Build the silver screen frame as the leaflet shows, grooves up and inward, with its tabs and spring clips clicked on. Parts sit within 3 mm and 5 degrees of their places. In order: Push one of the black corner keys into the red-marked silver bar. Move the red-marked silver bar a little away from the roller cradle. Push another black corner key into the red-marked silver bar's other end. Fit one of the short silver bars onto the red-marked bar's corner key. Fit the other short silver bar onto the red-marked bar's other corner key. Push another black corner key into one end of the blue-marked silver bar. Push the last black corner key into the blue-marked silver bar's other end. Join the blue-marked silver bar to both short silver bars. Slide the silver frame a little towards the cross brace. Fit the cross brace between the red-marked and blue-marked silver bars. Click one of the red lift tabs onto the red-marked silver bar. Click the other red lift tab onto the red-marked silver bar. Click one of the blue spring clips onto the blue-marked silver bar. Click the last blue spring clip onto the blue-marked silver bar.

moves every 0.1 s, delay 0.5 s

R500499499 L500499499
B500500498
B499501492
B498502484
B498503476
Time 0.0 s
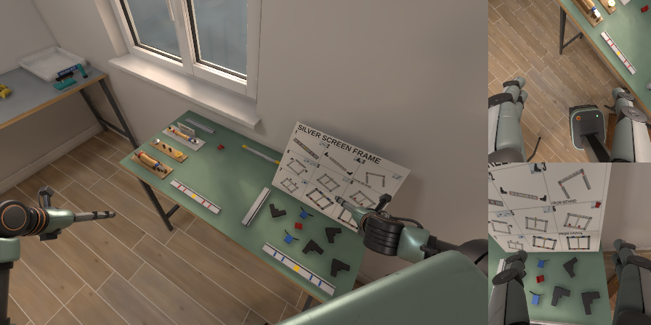C550 R593660336527573562585513448126t500425646i512574647m488574647e630580253 L389646319500590543597489521126t500575645i512426647m488426647e408619221 E481550

B497504467
B496505460
B496505453
B496506447
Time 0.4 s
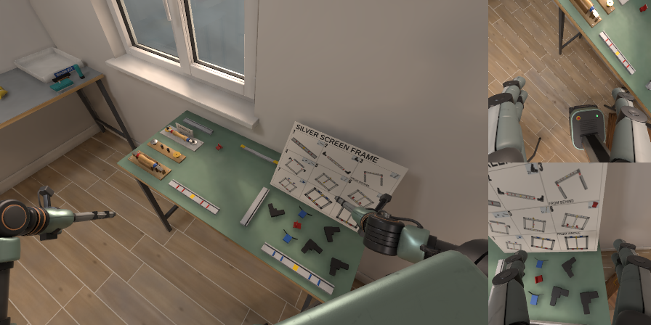C550 R593660335527573562585513448126t500425646i512574647m488574647e630580253 L389646319500590543597489521126t500575645i512426647m488426647e409619221 E481550

B495507441
B494508436
B494508430
B493509425
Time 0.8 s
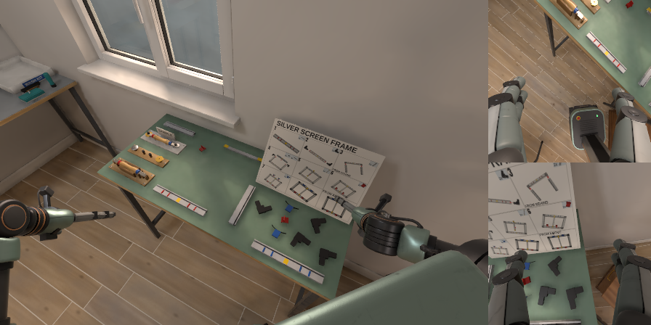C550 R593660336527573562585513448126t500425646i512574647m488574647e630580253 L389646319500590543597489521126t500575645i512426647m488426647e409619221 E481550

B493509423
B493510419
B493510419
B493510418
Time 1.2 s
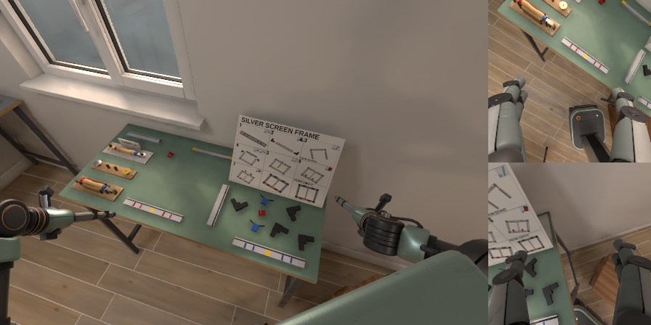C550 R593660335527573562585513448126t500425646i512574647m488574647e629580256 L389646319500590543597489521126t500575645i512426647m488426647e409619219 E481550

B493510417
B493510416
B493510418
B493509421
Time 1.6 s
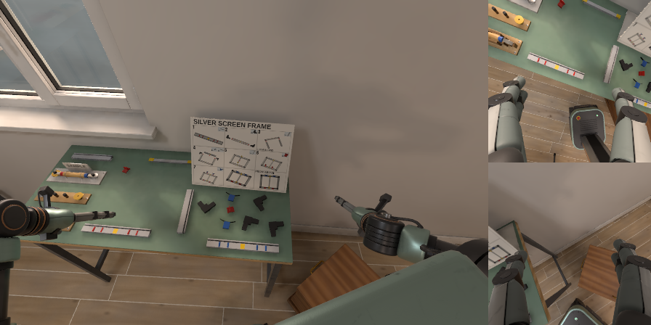C550 R593660336527573562585513448126t500425646i512574647m488574647e629580257 L389646319500590543597489521126t500575645i512426647m488426647e408619219 E481550

B493509424
B493509426
B494508432
B495507438
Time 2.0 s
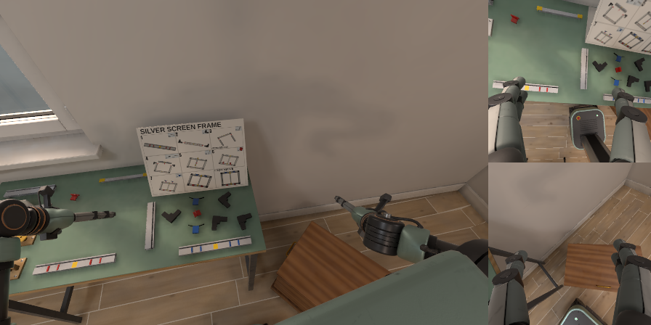C550 R593660336527573562585513448126t500425646i512574647m488574647e629580257 L389646319500590543597489521126t500575645i512426647m488426647e409619219 E481550

B495507444
B495506449
B496505455
B497504463
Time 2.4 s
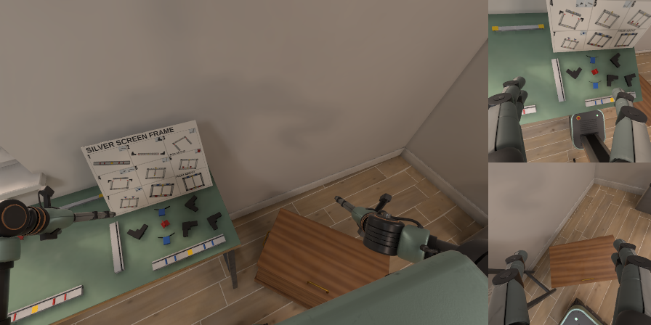C550 R593660336527573562585513448126t500425646i512574647m488574647e629580256 L389646319500590543597489521126t500575645i512426647m488426647e409619219 E481550

B497504472
B498503479
B499501486
hold
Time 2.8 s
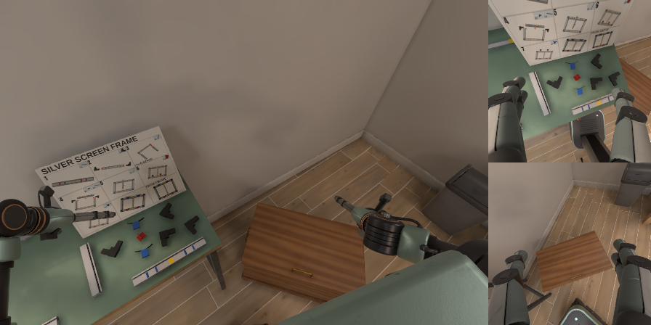C550 R593660336527573562585513448126t500425646i512574647m488574647e630580255 L389646319500590543597489521126t500575645i512426647m488426647e409619220 E481550

hold
hold
hold
hold
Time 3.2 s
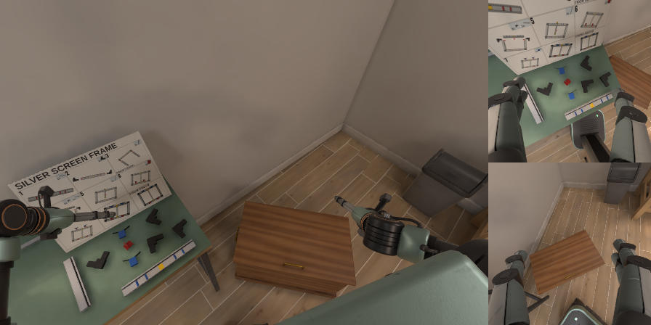C550 R593660336527573562585513448126t500425646i512574647m488574647e630580253 L389646320500590543597489521126t500575645i512426647m488426647e409619222 E481550

hold
R500504499e500506500 L500504499e500505501
R500513499e500514500 L500513499e500514501
R500520499e499522499 L500520499e500521500
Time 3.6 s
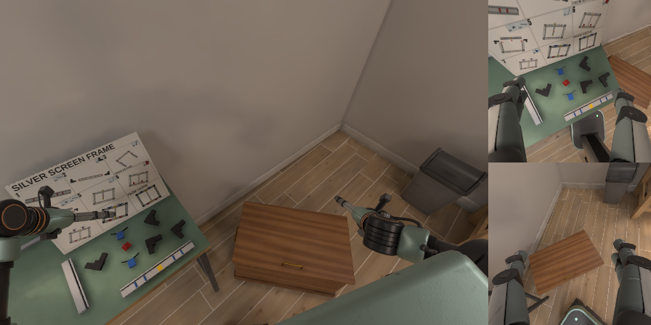C550 R593660336527573562585513448126t500425646i512574647m488574647e630580252 L389646319500590543597489521126t500575645i512426647m488426647e408619221 E481550

R500523499e497527495 L500523499e501522500
R500524499e496530493 L500525499e502522500
R500521499e498524498 L500522499e501521500
R500513499e505510509 L500513499e498519501
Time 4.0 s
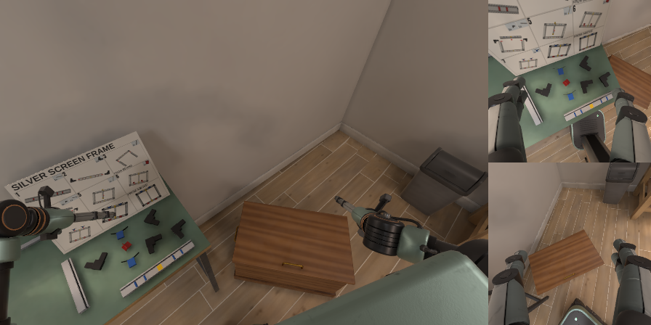C550 R593660336527573562585513448126t500425646i512574647m488574647e630581252 L389646319500590543597489521126t500575645i512426647m488426647e409619222 E481550

R500505499e505502509 L500504499e498510501
hold
hold
hold
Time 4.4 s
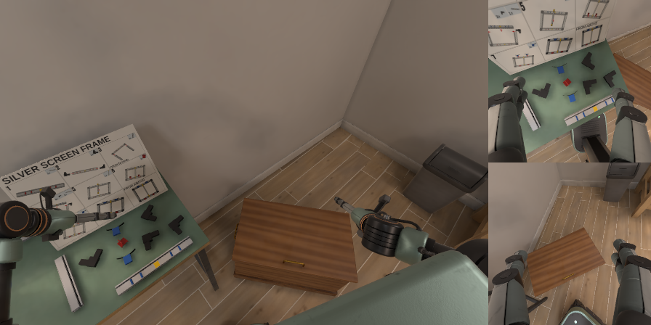C550 R593661336527573562585513448126t500425646i512574647m488574647e629583250 L390647319501590543597489521126t500575645i512426647m488426647e409620221 E481550

hold
E503501
E521507
E547515
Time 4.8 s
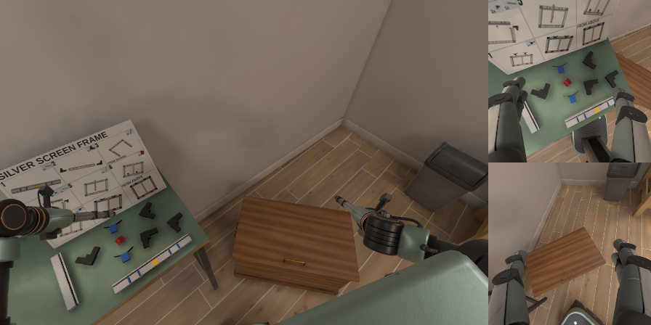C550 R593660336527573562585513448126t500425646i512574647m488574647e630580253 L389645319500590543597489521126t500575645i512426647m488426647e409619221 E481550

E568522
E571523
E551516
hold
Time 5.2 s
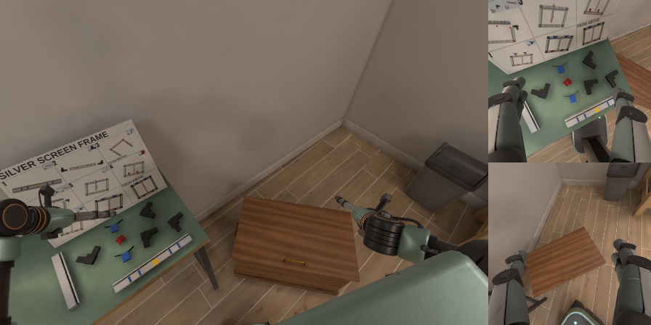C550 R595659334529573562584513446126t500425646i512574647m488574647e631580250 L391646322501590543598489519126t500575645i512426647m488426647e408619224 E482550

hold
hold
hold
hold
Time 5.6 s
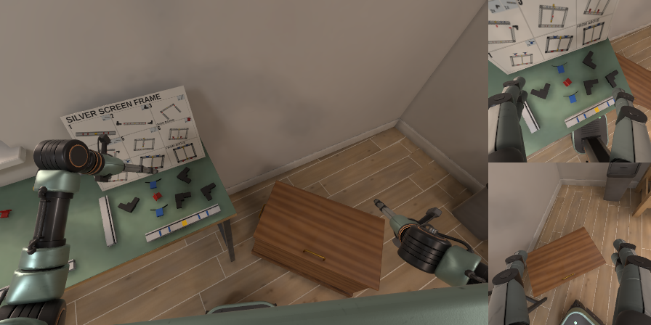C555 R620658306544573552566513426126t500425646i512574647m488574647e632578216 L421644350513590541599489492126t500575645i512426647m488426647e411617251 E498555

hold
L502503498498499500500t500497500i500504500m500504500
L506507498496498500500t500488500i500512500m500512500
L511512498495497500500t500488500i500512500m500512500
L514515498493497501500t500489500i500511500m500511500
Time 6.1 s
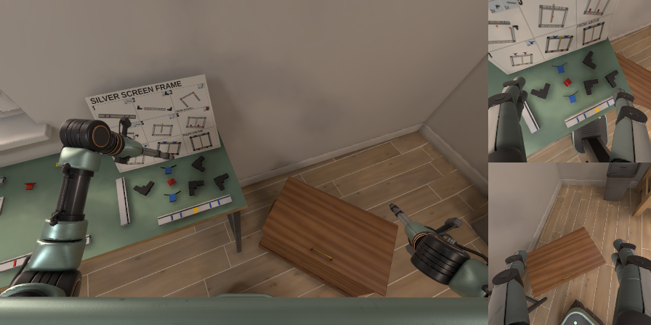C556 R623657302546573550563513423126t500425646i512574647m488574647e631578211 L425643353515590541599489489126t500575645i512426647m488426647e411617254 E500556

L515517497493496501500t500493500i500511500m500511500
L514518496493496501500t500494500i500511500m500511500
L513518496493496501500t500495500i500511500m500511500
L513517497493496501500t500494500i500511500m500511500
L513518498493496501500t500493500i500511500m500511500
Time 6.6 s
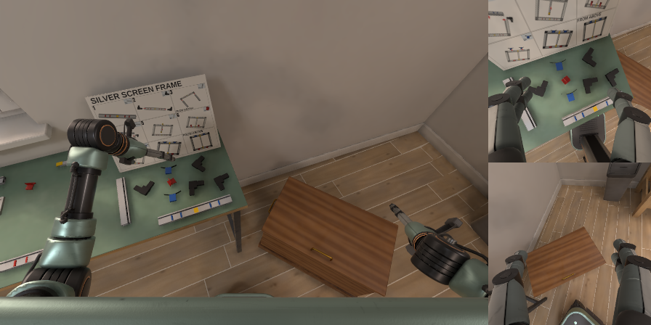C556 R623657302546573550563513423126t500425646i512574647m488574647e631578211 L428647353514592537599489492113t500566646i512436647m488436647e417619256 E500556

R499499499 L513519497493497501500t500492500i500511500m500511500
L513518497493497501500t500491500i500512500m500512500
L512518497494496501500t500491500i500512500m500512500
L511519497494496501500t500491500i500506500m500506500
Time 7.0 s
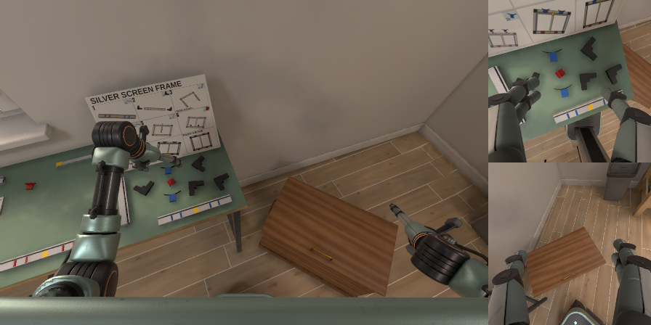C556 R623657302546573550563513423126t500425646i512574647m488574647e631578211 L435656351510596526599490499090t500557646i512450647m488450647e430621260 E500556

L511519497494497501500t500492500i500505500m500505500
L511518498494497501500t500490500i500504500m500504500
L511519498494497501500t500496500i500501500m500501500
L511519497495497501500t500490498i500510498m500510498
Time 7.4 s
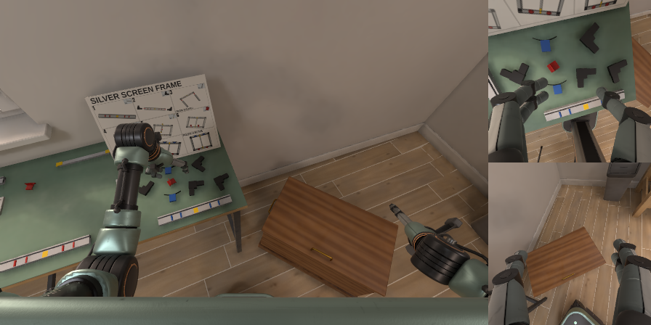C556 R623658302546573550563513423126t500425646i512574647m488574647e631578211 L441664350508598516599491506068t500548646i512463647m488463647e438621263 E500556

L509518497496497502500t500496500i500501500m500501500
L506515498497498501500t500495499i500503499m500503499
L502513499t500498500i500497500m500497500
L499509499i500498500m500498500
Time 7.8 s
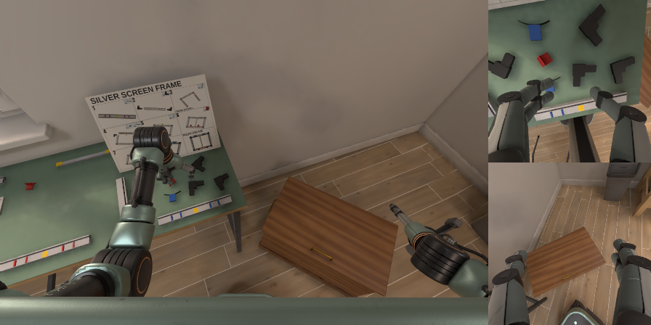C556 R623657302546573550563513423126t500425646i512574647m488574647e631578211 L446673349505600507599494511051t500537646i512469647m488469647e443619267 E500556

L499507499500500500500
L499504499
hold
L499500499
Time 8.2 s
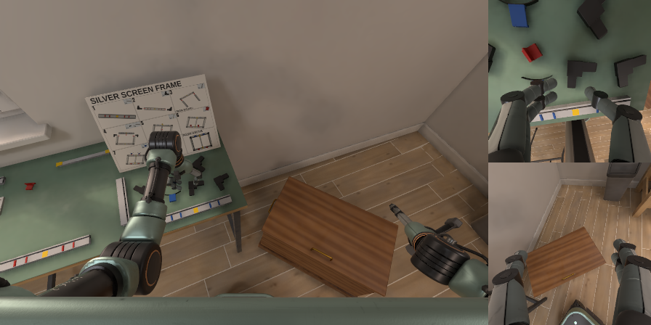C556 R623658302546573550563513423126t500425646i512574647m488574647e631578211 L449681349504600501599496515042t500531645i512473646m488473646e446618269 E500556

L499500499
hold
hold
hold
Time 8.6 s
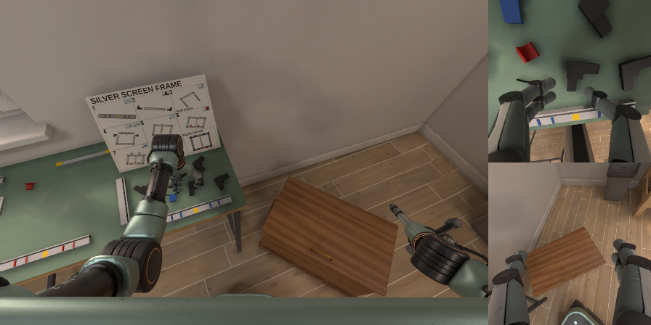C556 R623657302546573550563513423126t500425646i512574647m488574647e631578211 L450684349504600500599496515042t500530645i512471646m488471646e446618269 E500556

hold
hold
L499499498
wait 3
L500503499t500496500i500504500m500504500
L502508499500501500500
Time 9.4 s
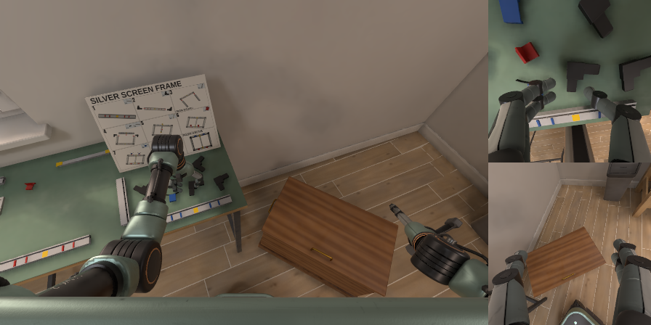C556 R623658302546573550563513423126t500425646i512574647m488574647e631578211 L450684349504600501599496515042t500530645i512471646m488471646e446618269 E500556

L503513499t500496500i500504500m500504500
L502514499t500496500i500504500m500504500
L500512498t500496500i500504500m500504500
L499510499t500496500i500504500m500504500
L499506499t500496500i500504500m500504500
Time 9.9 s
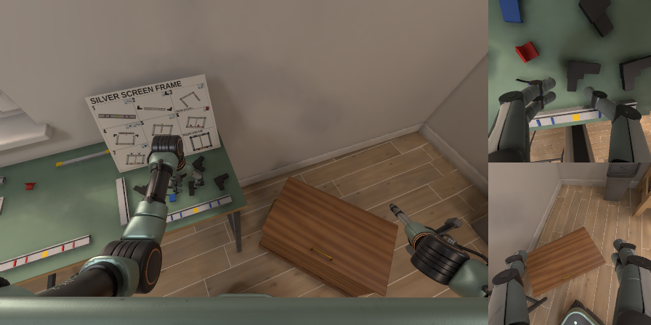C556 R623658302546573550563513423126t500425646i512574647m488574647e631578211 L450685348504600501599496515039t500529645i512473646m488473646e446618269 E500556

Lt500496500i500504500m500504500
Lt500496500i500504500m500504500
Lt500496500i500504500m500504500
Lt500496500i500504500m500504500
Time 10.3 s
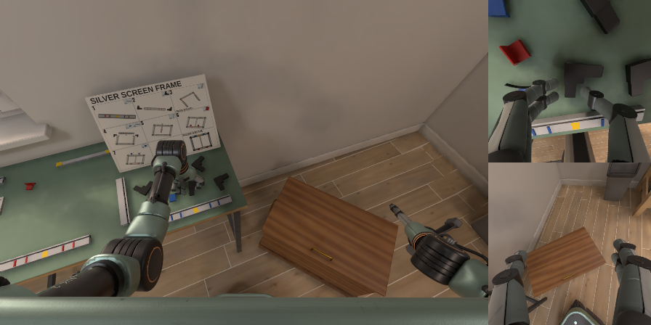C556 R623658302546573550563513423126t500425646i512574647m488574647e631578211 L451691348503600500599497514030t500524645i512477646m488477646e446618270 E500556

Lt500496500i500504500m500504500
Lt500501500i500499500
Lt500499499i500501500m500501500
Lt500495498i500503499m500502499
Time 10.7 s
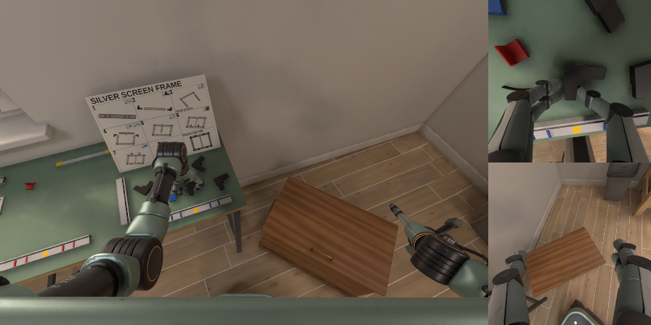C556 R623658302546573550563513423126t500425646i512574647m488574647e631578211 L450692348503600501599497514022t500520645i512481646m488481646e446618270 E500556

Lt500491497i500505499m500504499
L500499499t500491497i500506498m500505498
L500493498500501500500
L498486497501503500500i500507498m500506498
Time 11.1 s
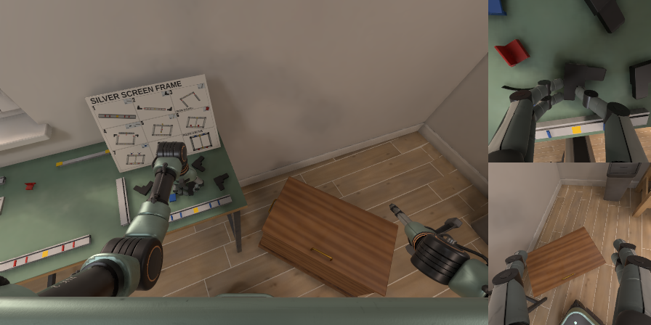C556 R623658302546573550563513423126t500425646i512574647m488574647e631578211 L450692349503600501599497514018t500518646i512483646m488484646e446618270 E500556

L490484493507511503500
L481486488513521506500
L476489485516527507500
L475492484516529509500
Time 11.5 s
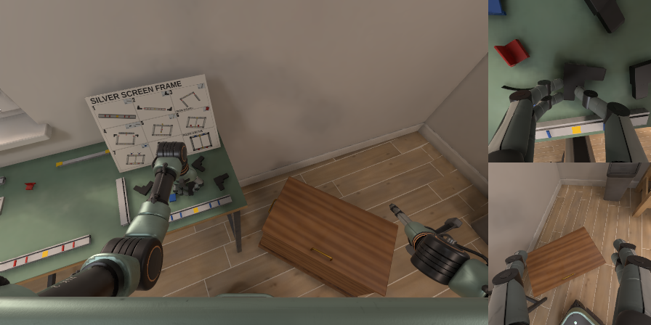C556 R623658302546573550563513423126t500425646i512574647m488574647e631578211 L451691348503600500599497514016t500516645i512483646m488484646e447618270 E500556

L475494485514529510500
L474495486512528511500
L473495485510529513500
L474495485509529514500
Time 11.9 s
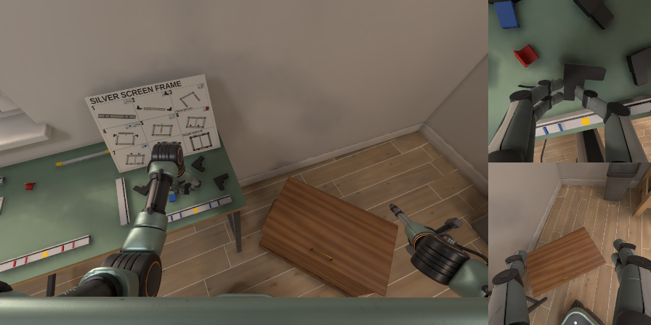C556 R623658302546573550563513423126t500425646i512574647m488574647e631578211 L445685345499599513600502492015t500516645i512484646m488484646e444623255 E500556

L474496484507529515500
L472497483505529516500
L472497484503529516500
L472498485501530516500
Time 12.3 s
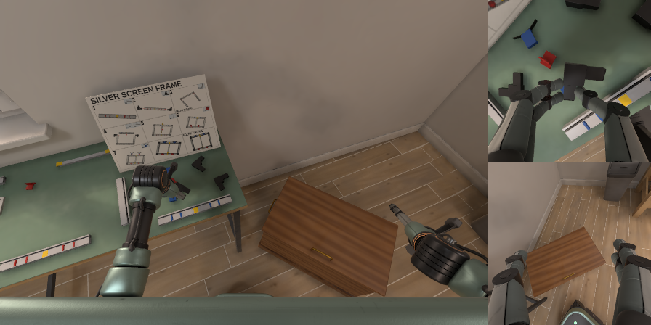C556 R623657302546573550563513423126t500425646i512574647m488574647e631578211 L434683340494594534585523453015t500516645i512484646m488484646e437626238 E500556

L472498485499529516500
L472499485497528516500
L472500485495529515500
L472500485493529514500
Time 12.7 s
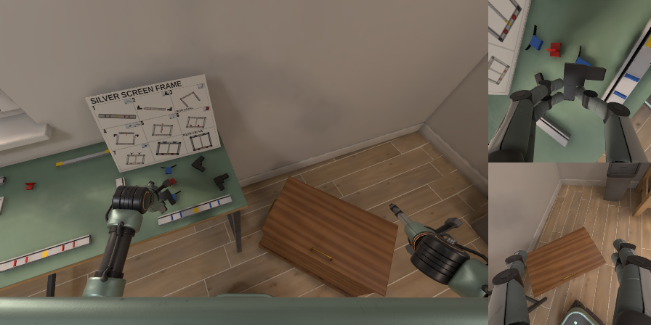C556 R623657302546573550563513423126t500425646i512574647m488574647e631578212 L423681333491588546551544426015t500516645i512484646m488484646e425624226 E500556

L472500486491530513500
L472501486489530512500
L473502487488529510500
L473503487487529509500
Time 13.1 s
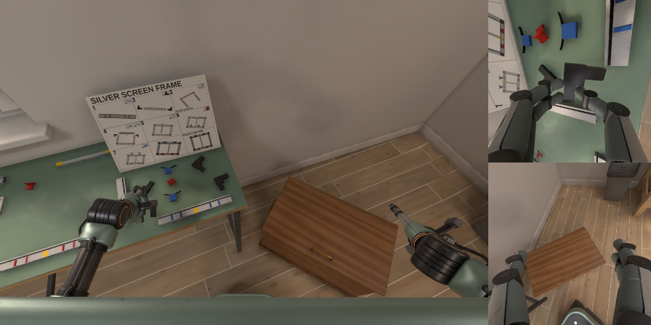C556 R623657302546573550563513423126t500425646i512574647m488574647e631578212 L412681327491587548504548412015t500516645i512484646m488484646e410618220 E500556

L474502488486530507500
L475503487485529505500
L475503488485529503500
L478504490485526502500
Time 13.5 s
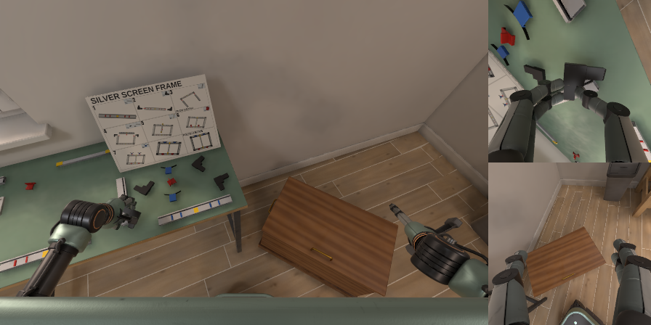C556 R623657302546573550563513423126t500425646i512574647m488574647e631578212 L400681321493592539457532416015t500516645i512484646m488484646e396610221 E500556

L484506492488519501500
L491509495493512500500
L496508497497506500500
L499505498499502501500
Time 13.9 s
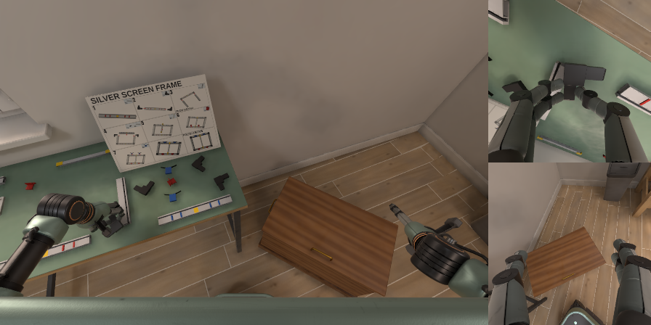C556 R623657302546573550563513423126t500425646i512574647m488574647e631578212 L389683315498598520422511438015t500516645i512484646m488484646e389605227 E500556

L500503499
hold
hold
hold
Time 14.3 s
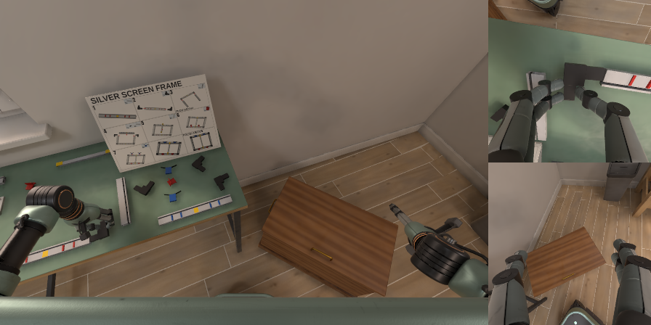C556 R623657302546573550563513423126t500425646i512574647m488574647e631578211 L383686312501600506409503459015t500516645i512484646m488484646e391607233 E500556

hold
hold
hold
hold
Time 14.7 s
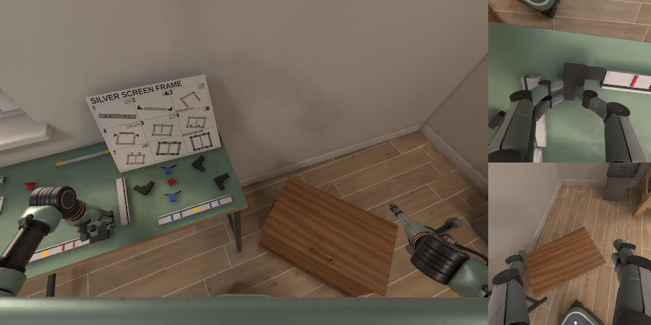C556 R623657302546573550563513423126t500425646i512574647m488574647e631578211 L382688312500600505409502460015t500516645i512484646m488484646e391608233 E500556

hold
L501500499
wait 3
L500500501500501500500
L500502503501502500500
L501504503
L501506502500501500500
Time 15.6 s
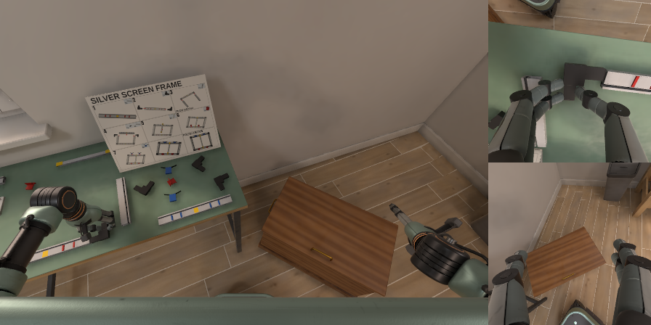C556 R623657302546573550563513423126t500425646i512574647m488574647e631578211 L383688312500600505409502460015t500516645i512484646m488484646e392608233 E500556

L500505501
L499503500
L500501499
L500501498i500503499
Lt500497500i500503500
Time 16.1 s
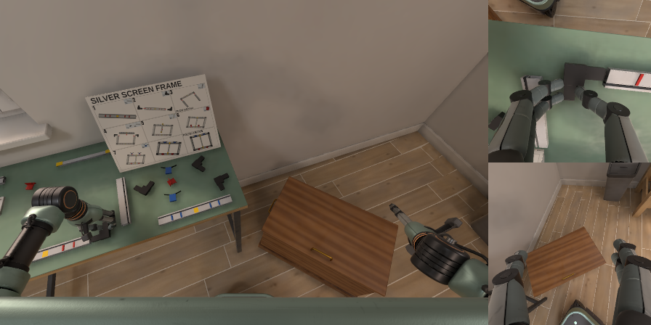C556 R623657302546573550563513423126t500425646i512574647m488574647e631578211 L383689313500600506408502461015t500516645i512484646m488484646e393609234 E500556

hold
Li500503499
Lm500503499
hold
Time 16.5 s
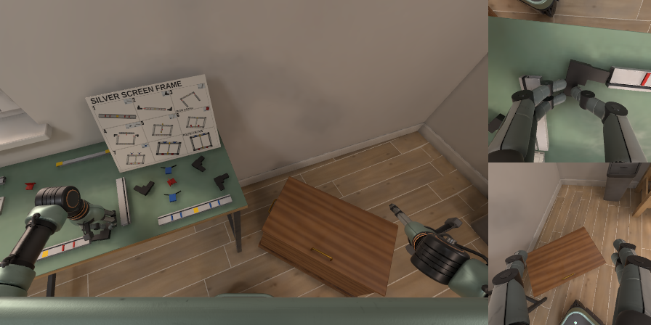C556 R623657302546573550563513423126t500425646i512574647m488574647e631578211 L383691314500600506408502462006t500510643i512488645m488487645e394610235 E500556

hold
L500500497t500499499i500501500m500502499
L500498497500501500500t500505501i500495501m500497501
L500498498499504500500t500512502i500490502m500492501
L500499499498507501500t500514503i500488502m500490502
L500499499497510502500t500510501
L499499499497512502500
L499499499497511502500t500502500i500498500m500498500
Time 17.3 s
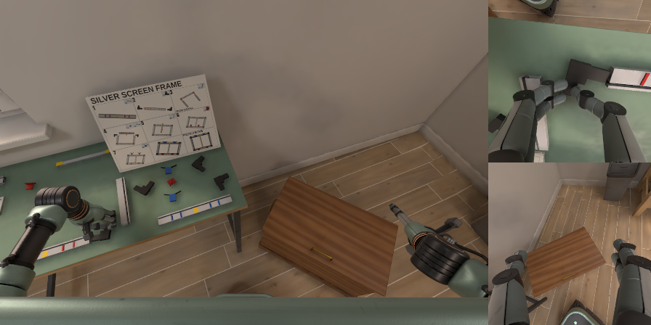C556 R623657302546573550563513423126t500425646i512574647m488574647e631578211 L383690314500600506408502462005t500510643i512489645m488487645e394610235 E500556

L500499499498508502500
L500499499499504501500
hold
hold
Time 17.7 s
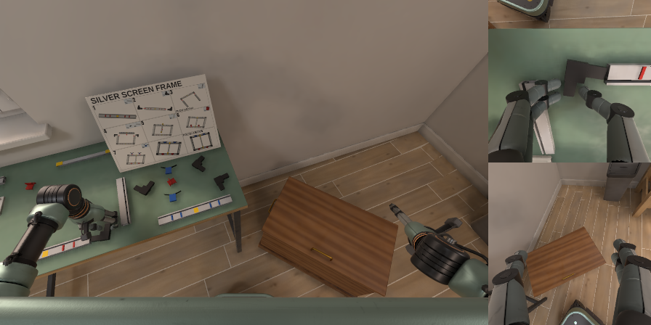C556 R623657302546573550563513423126t500425646i512574647m488574647e631578211 L383690313498600502403499475029t500523645i512478647m488478647e395610236 E500556

L501502498500500500500
L502504497
L502504497
L500502498
